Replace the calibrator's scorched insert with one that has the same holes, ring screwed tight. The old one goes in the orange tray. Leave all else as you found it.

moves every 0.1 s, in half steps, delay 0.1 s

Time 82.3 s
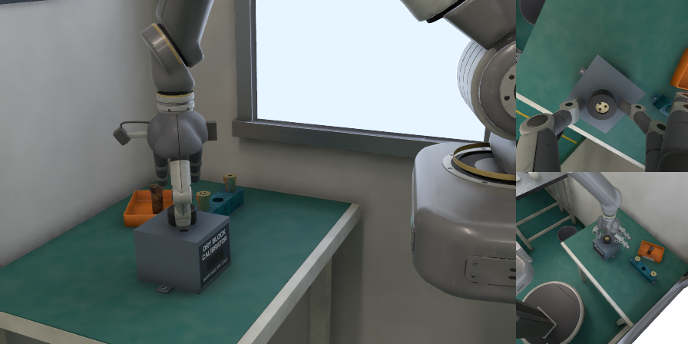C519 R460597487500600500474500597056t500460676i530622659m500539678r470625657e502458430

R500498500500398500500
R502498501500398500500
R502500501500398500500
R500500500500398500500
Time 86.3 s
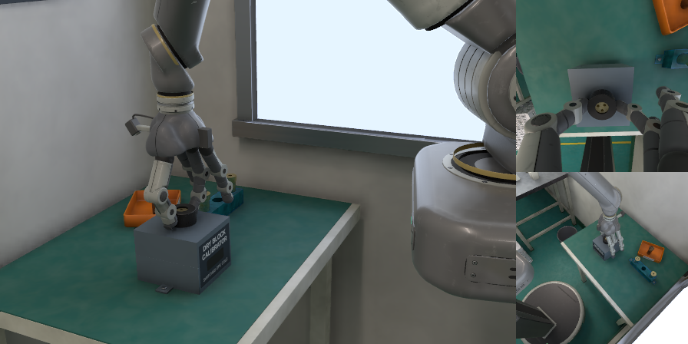C519 R460597487500600500558500581042t500466675i530599675m500532677r470598675e495463421

R500500500500598500500i500496502
R500500500500600500500
R500500500500600500500
R500500500500590500500
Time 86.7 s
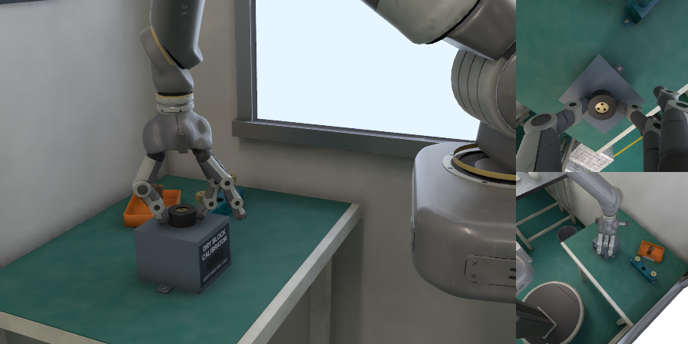C519 R460597487500600500598500517042t500466675i530595676m500532678r470595676e489470412

R500500500500578500500
R500500500500564500500
R500498500500550500500
R500498500500530500500
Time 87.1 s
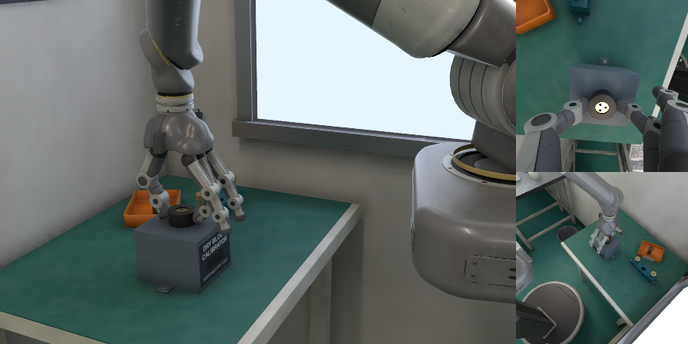C519 R460597487500600500591500458042t500466675i530595677m500532678r470595676e484478405

R500500500500512500500
hold
Rt500526491m500460484
R500498500500504500500
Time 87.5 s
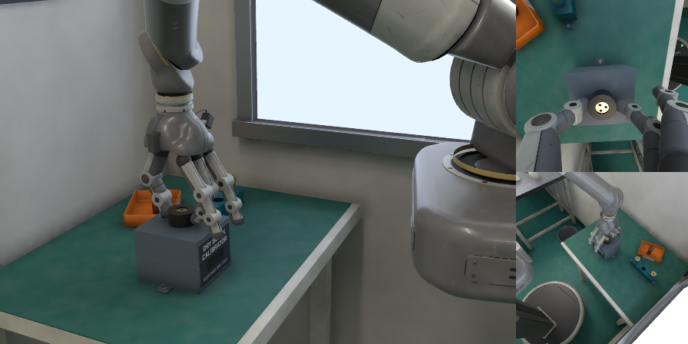C519 R460597487500600500585500447042t500467675i530595677m500532678r470595676e483479404

R500498500500524500500
R500500500500548500500
R500500500500554500500
R500498500500548500500
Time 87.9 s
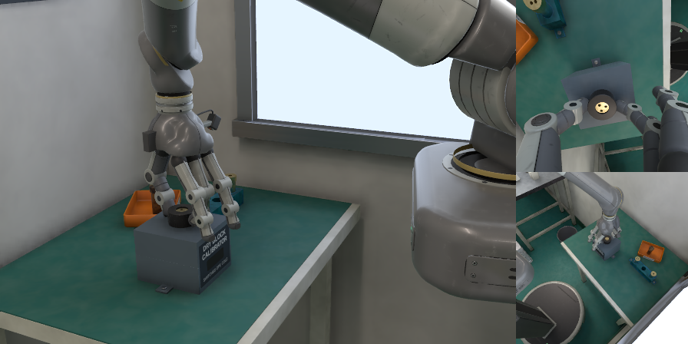C519 R460597487500600500572500430041t500467675i530595677m500531678r470595676e482482403

R503498503502532501500
Rt500525491m500462484
Rm500462485
hold
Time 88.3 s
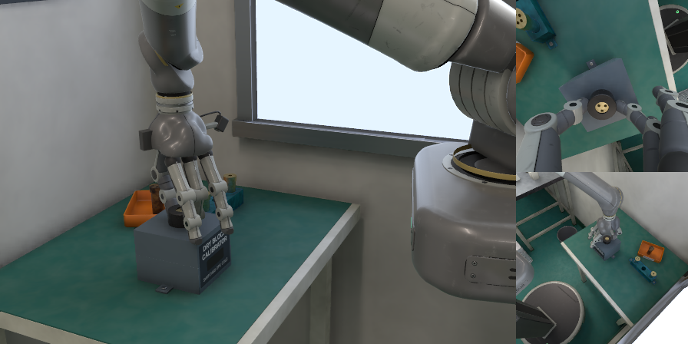C519 R460597487500600500560500420041t500467675i530595677m500531678r470595676e481484400

R500500500499508502500t500525492
R500500500499514502500
R500498500500522500500
R500498500500524500500
R500500500500522500500
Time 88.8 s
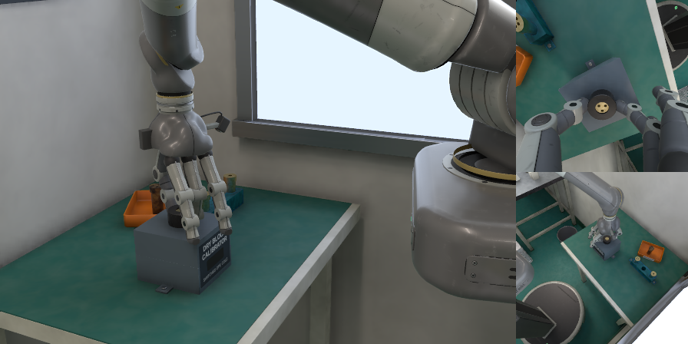C519 R460597487500600500555500417041t500467675i530595677m500531678r470595676e481485400

R502500501500516500500
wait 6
Rt500515496m500476493
Rt500503499m500496499
Rt500499500m500501500
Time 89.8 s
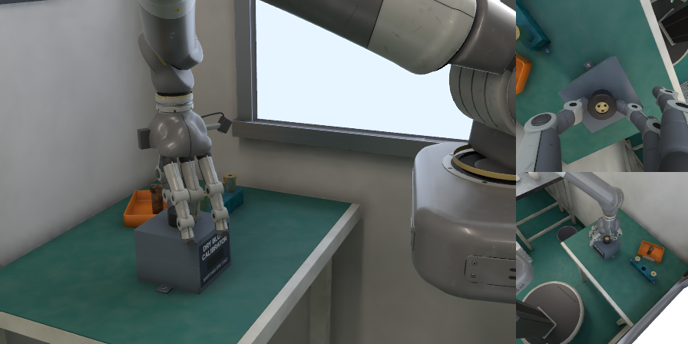C519 R460597487500600500550500413042t500466675i530595677m500532678r470595676e480486400

R502500501t500498500m500502500
Rt500497500m500502500
Rt500495500i500506497m500504500r500505497
Rt500494500i500517491m500505500r500516491
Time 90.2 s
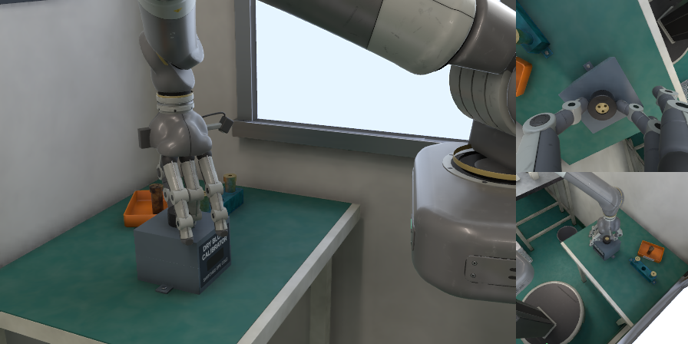C519 R460597487500600500547500412048t500464675i530595677m500535678r470595676e480486400

R500500500500502500500t500497500i500519489m500503500r500517491
Ri500516490r500516490
Ri500514490r500514490
R500494500t500493500i500510492m500507500r500511491
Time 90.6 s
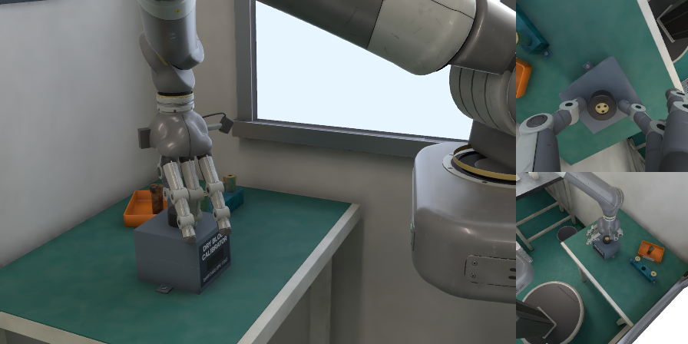C519 R460597487500600500546500411056t500460675i530613666m500538678r470613666e480487400

R500484500t500484500i500506495m500515500r500507494
R500470500t500479500i500504496m500521500
R501454498r500502498
R501446498502498501500t500490500
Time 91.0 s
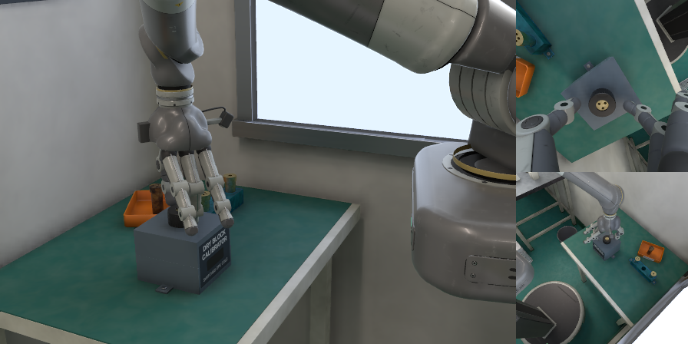C519 R460594487500600500546500411082t500447676i530623659m500552678r470623658e481485399

R503454500505496507500i500504496
R501464498508492512500m500501500
R501462498514488517500
R503456497519486521500
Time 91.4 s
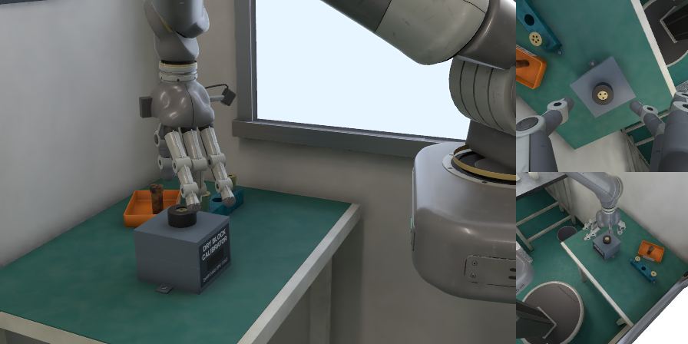C519 R460584487495600503549505413099t500438676i530621660m500560678r470624657e486477396

R504456495519484521500
R504462498516486519500
R503474503511490515500
R502486501506496508500
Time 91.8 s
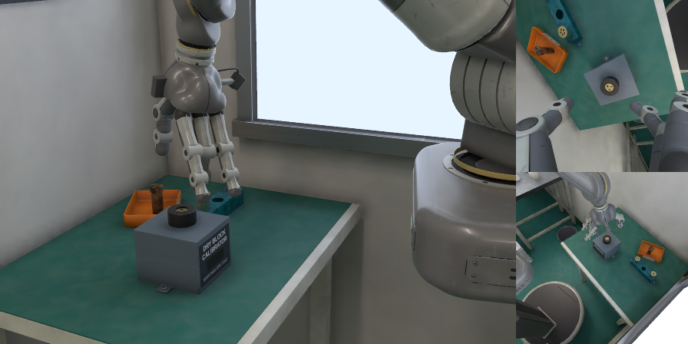C519 R460574486478596515556525421100t500437676i530622660m500561678r470624657e496467389

hold
hold
R500500500
hold
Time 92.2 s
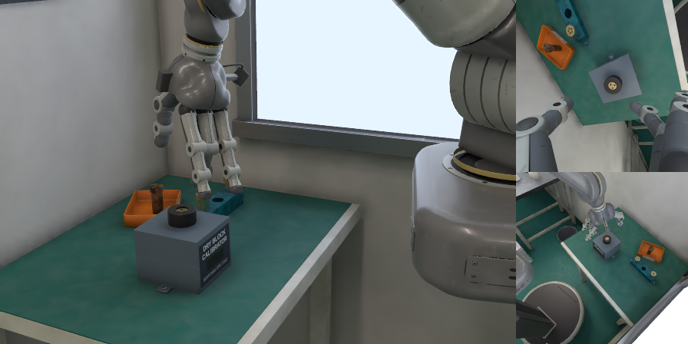C519 R461572487474595517557529423100t500437676i530622660m500561678r470624657e498465387

hold
hold
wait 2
R497500500500498500500
hold
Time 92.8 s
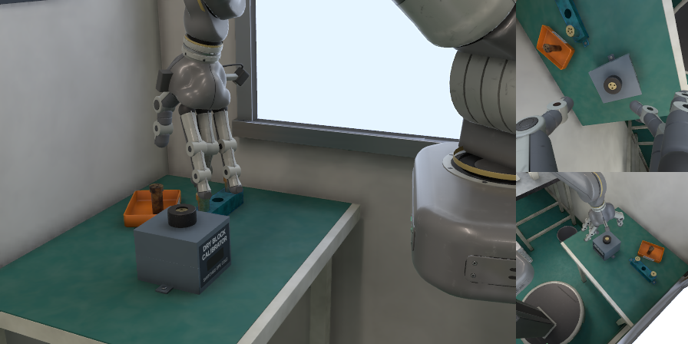C519 R461572487475595517557529423100t500437676i530622660m500561678r470624657e498465387

hold
hold
hold
hold
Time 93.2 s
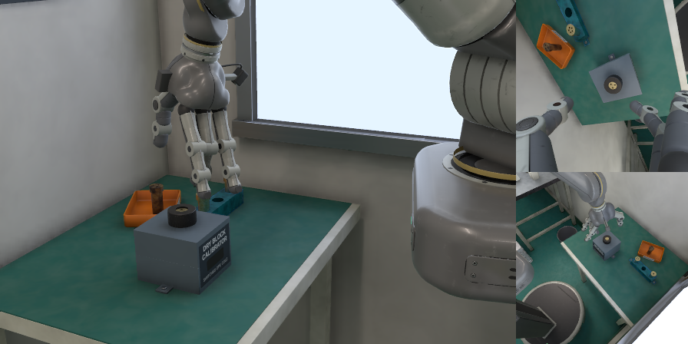C519 R460572487474595517557529423100t500437676i530622660m500561678r470624657e498465388

hold
hold
hold
hold
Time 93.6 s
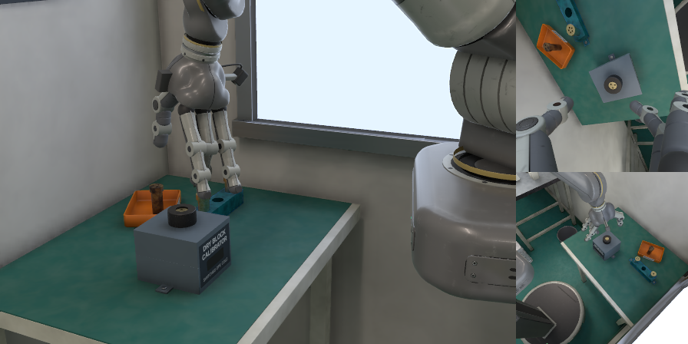C519 R460572487474595517557529423100t500437676i530622660m500561678r470624657e498465388

done
